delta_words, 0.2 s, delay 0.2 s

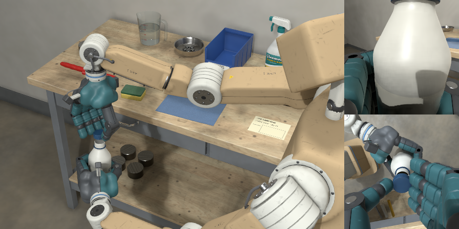R -228 951 1206, -3 100 -9, -71 4 70, 29, tips 0 -30 180, 43 25 183, 14 25 183, -14 25 183, -43 25 183. L -257 1120 1242, -18 7 98, 98 5 18, 6, tips 0 33 182, 43 2 169, 14 2 169, -14 2 169, -43 1 169. Camera 1244, 0 60 80, 100 1 0

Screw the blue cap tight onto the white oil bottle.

R right 1 down 15 near 1 tipaway 0 close 14t500503500i500497499m500496499r500496499l500497499 L right 0 tipaway 0 close 6t500492499i500510493m500510493r500510493l500510493
